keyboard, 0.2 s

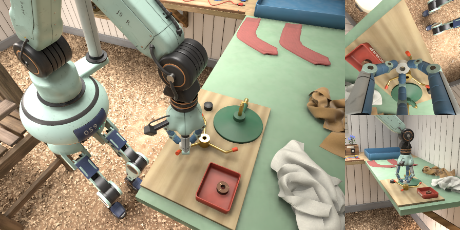R 3 496 344, -1 100 -1, -1 1 100, 26, tips 0 -21 145, 18 10 145, -19 10 145. Base. Camera 1417, -5 74 67, 100 6 0

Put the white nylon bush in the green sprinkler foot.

> d43 r12 w31 e2 x15
